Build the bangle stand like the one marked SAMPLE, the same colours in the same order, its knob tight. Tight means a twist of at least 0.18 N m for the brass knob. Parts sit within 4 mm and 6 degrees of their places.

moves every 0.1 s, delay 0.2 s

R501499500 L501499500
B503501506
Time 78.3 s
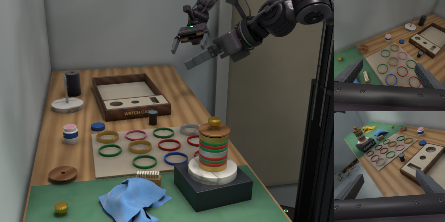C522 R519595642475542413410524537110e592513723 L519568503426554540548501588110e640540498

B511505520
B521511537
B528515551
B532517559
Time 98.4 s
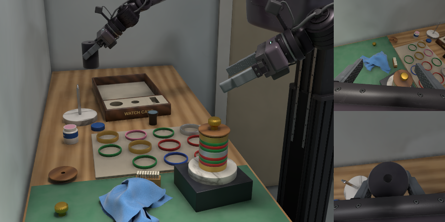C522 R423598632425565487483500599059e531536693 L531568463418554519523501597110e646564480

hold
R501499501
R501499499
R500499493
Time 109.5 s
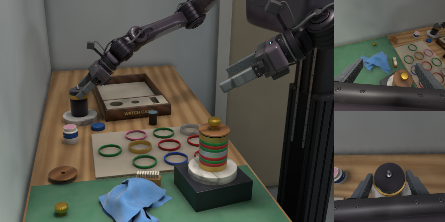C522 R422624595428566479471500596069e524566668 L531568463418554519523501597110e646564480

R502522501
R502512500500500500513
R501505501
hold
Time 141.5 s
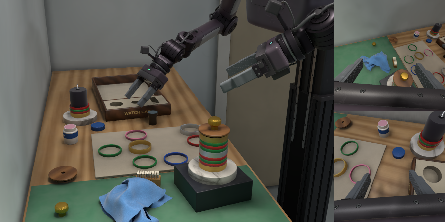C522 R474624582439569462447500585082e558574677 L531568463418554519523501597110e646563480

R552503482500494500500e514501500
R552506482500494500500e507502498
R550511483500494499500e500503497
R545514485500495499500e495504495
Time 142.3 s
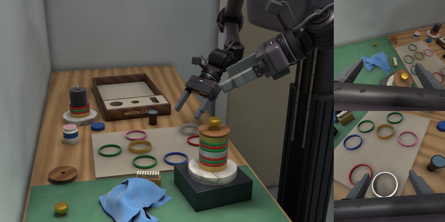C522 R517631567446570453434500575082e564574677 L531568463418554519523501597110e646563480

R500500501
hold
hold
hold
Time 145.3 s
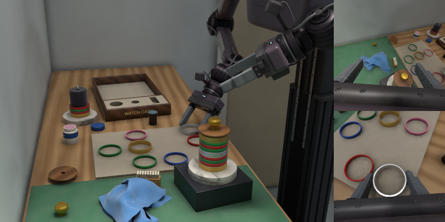C522 R518642565447570452433500574069e553576673 L531568463418554519523501597110e646563480

Re472493495
Re473493494
Re473493493
R500499501e474493492
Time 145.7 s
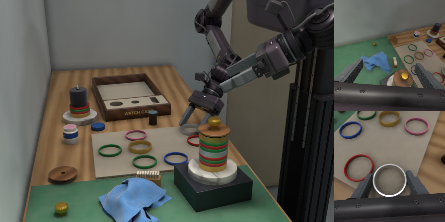C522 R518642565447570452433500574069e541573671 L531568463418554519523501597110e646563480

R500494501e478492494
R500485500e486492498
R501471500
R501458501
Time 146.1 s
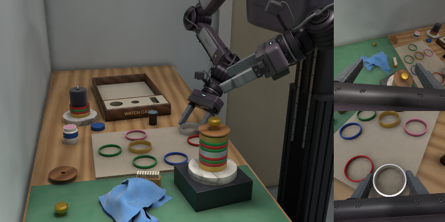C522 R518641565447570452433500574069e530570668 L531568463418554519523501597110e646563480

R500450501
R500447501
R495449503499501500500
R487453505499502500500e487486503
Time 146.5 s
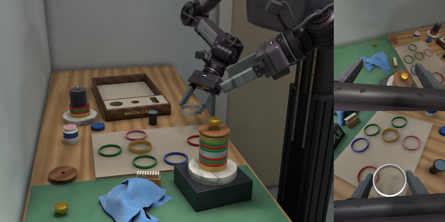C522 R518622565447570452433500574069e527566670 L531568463418554519523501597110e646563480

R478467507500503501500
R470485509500504500500
R467495511500504500500
R467499514500504500500
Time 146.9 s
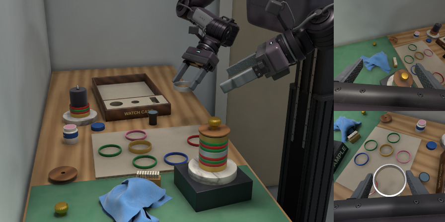C522 R510605566445570454436500577069e523560673 L531568463418554519523501597110e646563480

R465500515499504500500
R462500515500504500500e508491511
R456501517500505499500e504496505
R452501518500506499500
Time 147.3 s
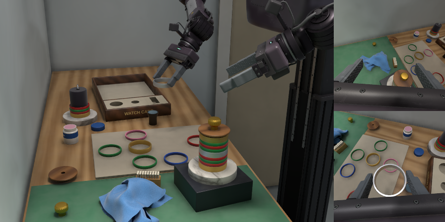C522 R494604572442570458441500581069e526550684 L531568463418554519523501597110e646563480

R450500518500506500500
R449499518500506501500
R450499518500506500500
R451498517500506500500
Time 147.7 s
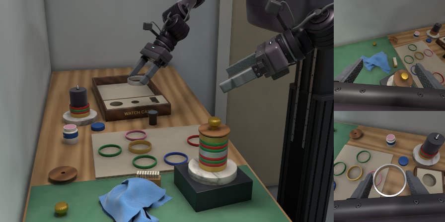C522 R472605579439570463448500586069e526548685 L531568463418554519523501597110e646564480

R451498517500506500500
R451499517500506500500
R450499517500506501500
R451499517500506501500
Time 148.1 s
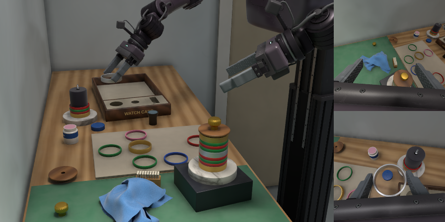C522 R449604586436570469456501590069e523549682 L531568463418554519523501597110e646564480

R452499517500506500500
R457501516500506500500
R472506510
R489510505500501501500
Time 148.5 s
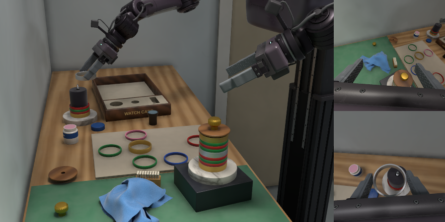C522 R427605593434570475465501594069e518552676 L531568463418554519523501597110e646564480

R498506502
R501501501
hold
hold
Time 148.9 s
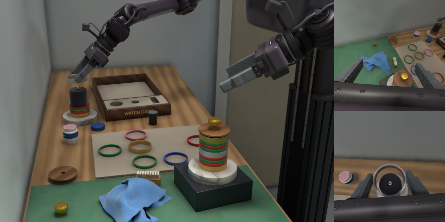C522 R421608595433570476467500594069e516553673 L531568463418554519523501597110e646564480

hold
R501500501
R501506500
R501513500
R501517500
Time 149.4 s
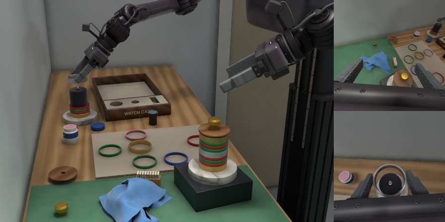C522 R421608595433570476467500594069e516553673 L531568463418554519523501597110e646564480

R501518501
R502519501
R501520501
R501524501
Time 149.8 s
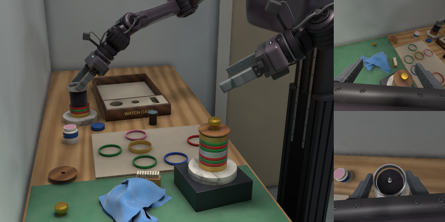C522 R421617595433570476467500594069e517555672 L531568463418554519523501597110e646564480

R501526501
R501520500
R501512501500501500513
R501505501
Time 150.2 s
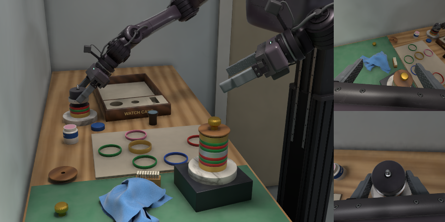C522 R421627595433570476467500594069e518559669 L531568463418554519523501597110e646564480

hold
hold
hold
hold
hold
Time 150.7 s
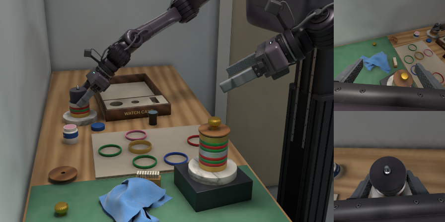C522 R421630595433570477467500595069e518560668 L531568463418554519523501597110e646564480

hold
hold
hold
R507495502
R515488505
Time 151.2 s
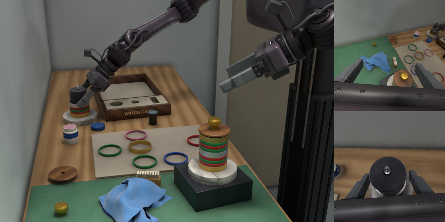C522 R421630595432570477468500595082e518560668 L531568463418554519523501597110e646564480

R525479508
R532471508500499500500
R532467494500498500500
R527468477500497501500
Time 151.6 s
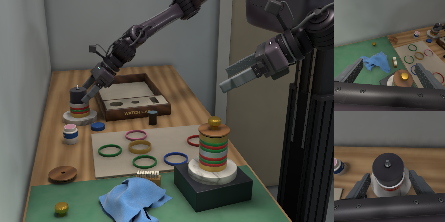C522 R427625597432570477468500595082e520557674 L531568463418554519523501597110e646564480

R521476462499496501500
R517485453499495500500
R516492449500495501500
R517497449500495501500
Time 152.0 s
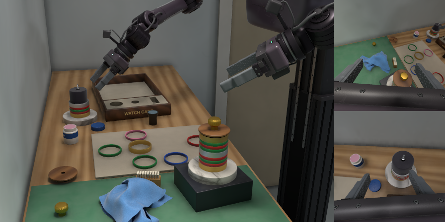C522 R439612588433569473463500593082e521553678 L531568463418554519523501597110e646564480

R517499450499496501500
R517499450499496501500
R517504451499495501500
R516510452499495501500
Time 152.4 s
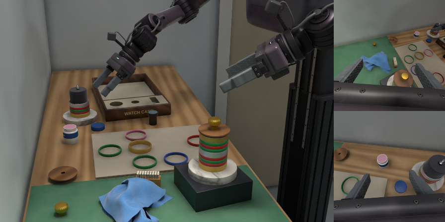C522 R446610565434568468457500590082e517561665 L531568463418554519523501597110e646564480

R515520456500495501500
R514528461499495501500e497510469
R512535468499495501500e500509471
R510537474499495501500e501508473
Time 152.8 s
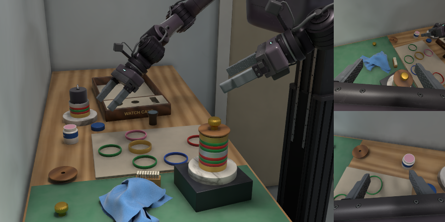C522 R454615544436567463450500587082e513566650 L531568463418554519523501597110e646564480

R507529482499496501500
R505519490
R502508496
hold
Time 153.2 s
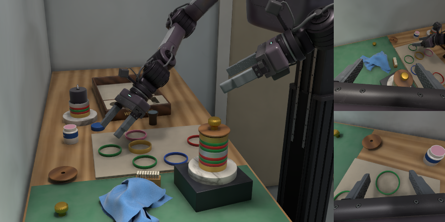C522 R458630531438566458444500583082e513570639 L531568463418554519523501597110e646564480

hold
hold
R501500502
R500501501
R499506500
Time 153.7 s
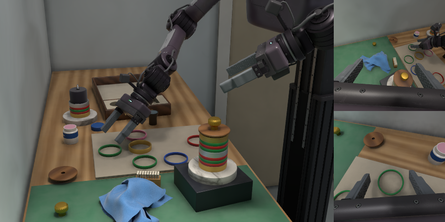C522 R458632530438566458444500583082e514570638 L531568463418554519523501597110e646564480

R497511499
R497515499
R497516499
R499515501
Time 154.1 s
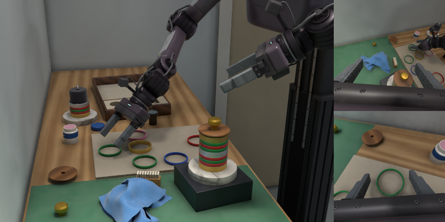C522 R457636529438566458444500583082e514571636 L531568463418554519523501597110e646564480

R501511501
R501506501
hold
hold
